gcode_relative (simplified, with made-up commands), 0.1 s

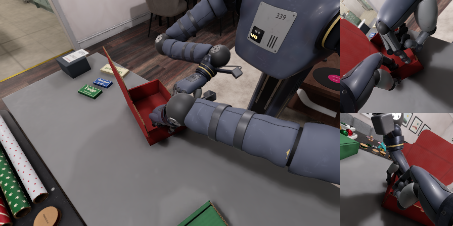R 441 13 88, 40 22 -89, 91 0 41, 0, tips 21 44 80, 17 50 125, 6 44 74, -10 40 66, -22 38 60. L 502 19 46, 0 3 -100, -6 100 3, 9, tips 14 -37 123, 24 -60 125, 6 -61 125, -10 -43 56, -22 -42 51. Base. Camera 644 337 526, -28 -59 -75, -88 47 -5

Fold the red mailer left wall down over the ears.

T1 G91 G1 X0.5 Y-0.8 Z1.9
T2 G91 G1 X0.0 Y0.0 Z0.0 A0.0 B0.0 C0.0 S0.0
T2 M100 (thumb) 1.0 -9.9 -5.0
T2 M100 (index) -1.0 5.0 -2.0
T2 M100 (middle) -1.0 4.0 -2.0
